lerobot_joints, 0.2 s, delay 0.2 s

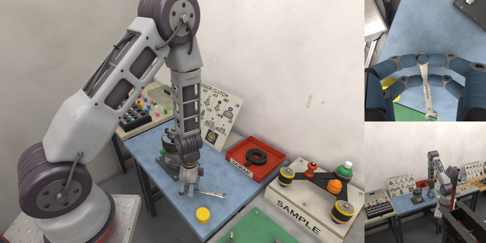R joints 49 45 135 -78 1 45, 482 -275 29, -3 0 -100, 96 -27 -3, 13, tips 18 -17 131, 18 12 129, -18 11 130, -18 -12 130. Torso joints 478. Base. Camera -16 -313 709, 82 9 -56, 7 -100 -6
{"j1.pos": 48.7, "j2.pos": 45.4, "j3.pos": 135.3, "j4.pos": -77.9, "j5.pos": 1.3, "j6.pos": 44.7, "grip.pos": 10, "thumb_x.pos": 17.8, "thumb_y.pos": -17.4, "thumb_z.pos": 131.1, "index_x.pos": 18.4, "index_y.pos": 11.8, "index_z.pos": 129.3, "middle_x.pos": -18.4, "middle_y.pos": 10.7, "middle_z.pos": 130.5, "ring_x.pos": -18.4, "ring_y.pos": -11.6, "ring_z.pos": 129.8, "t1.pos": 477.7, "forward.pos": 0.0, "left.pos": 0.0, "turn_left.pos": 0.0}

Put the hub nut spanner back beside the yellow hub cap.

{"j1.pos": 48.5, "j2.pos": 45.5, "j3.pos": 135.4, "j4.pos": -80.0, "j5.pos": 1.2, "j6.pos": 47.0, "grip.pos": 0, "thumb_x.pos": 17.9, "thumb_y.pos": -5.1, "thumb_z.pos": 125.5, "index_x.pos": 19.4, "index_y.pos": -9.2, "index_z.pos": 111.3, "middle_x.pos": -18.4, "middle_y.pos": -7.5, "middle_z.pos": 117.0, "ring_x.pos": -17.4, "ring_y.pos": 4.4, "ring_z.pos": 121.5, "t1.pos": 477.7, "forward.pos": -0.2, "left.pos": -0.1, "turn_left.pos": 0.0}
